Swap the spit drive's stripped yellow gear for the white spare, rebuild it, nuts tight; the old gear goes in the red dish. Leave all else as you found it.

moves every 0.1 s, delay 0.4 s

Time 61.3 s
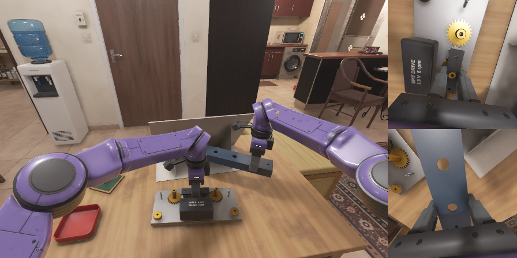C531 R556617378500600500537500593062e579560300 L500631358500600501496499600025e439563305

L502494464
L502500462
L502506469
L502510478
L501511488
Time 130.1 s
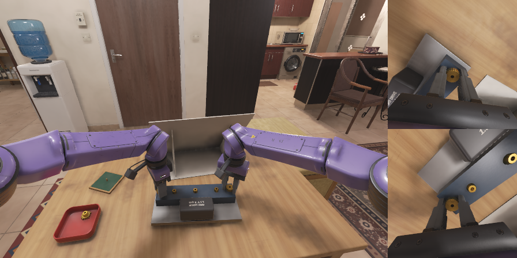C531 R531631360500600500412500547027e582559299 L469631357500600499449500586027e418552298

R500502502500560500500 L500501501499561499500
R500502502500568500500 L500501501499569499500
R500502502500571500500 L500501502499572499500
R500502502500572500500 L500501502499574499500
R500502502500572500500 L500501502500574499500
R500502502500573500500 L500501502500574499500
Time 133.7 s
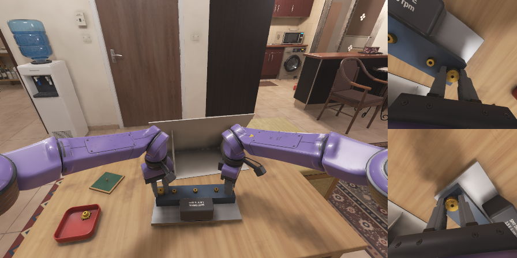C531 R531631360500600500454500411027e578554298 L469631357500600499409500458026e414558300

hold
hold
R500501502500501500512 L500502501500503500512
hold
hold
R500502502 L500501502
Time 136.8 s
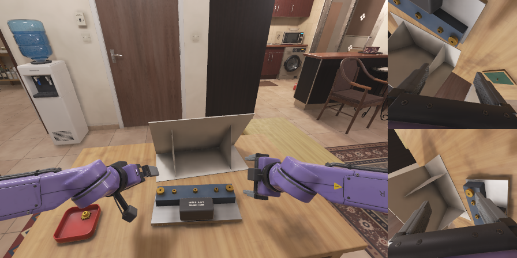C531 R542607353484567572488571431093e614549266 L457606350519568571409540486094e378556268

hold
hold
hold
hold
hold
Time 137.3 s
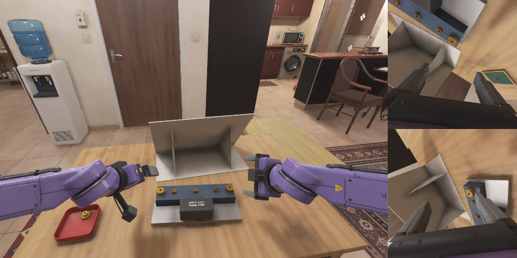C531 R542607353484567572488571431093e615549266 L457606350519568571409540486094e378556268

hold
hold
hold
hold
hold
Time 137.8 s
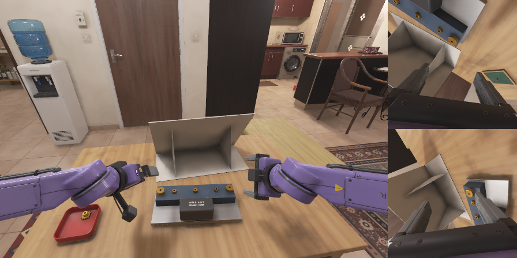C531 R542607353484567572488571431093e615549266 L457606350519568571409540486094e378556268

done
